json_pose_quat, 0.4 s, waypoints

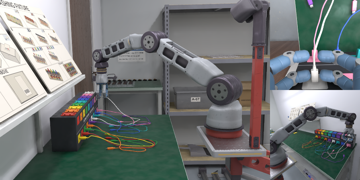R 881 -441 118, 1 0 -100, 2 100 0, 12, tips 19 -16 130, 18 12 128, -18 15 129, -18 -16 129. Base. Camera 657 1373 476, 2 -99 -17, -100 -1 -2
{"arm": {"position": [0.881, -0.441, 0.118], "rotation": [0.006, 0.009, 1.000, 0.001], "gripper": 0.012, "thumb": [0.019, -0.016, 0.130], "index": [0.018, 0.012, 0.128], "middle": [-0.018, 0.015, 0.129], "ring": [-0.018, -0.016, 0.129]}, "base": [0.000, 0.000, 0.000]}

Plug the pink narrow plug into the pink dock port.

{"arm": {"position": [0.871, -0.436, 0.133], "rotation": [0.002, 0.011, 1.000, -0.001], "gripper": 0.029, "thumb": [0.019, -0.022, 0.132], "index": [0.018, 0.022, 0.130], "middle": [-0.018, 0.021, 0.131], "ring": [-0.018, -0.022, 0.131]}}
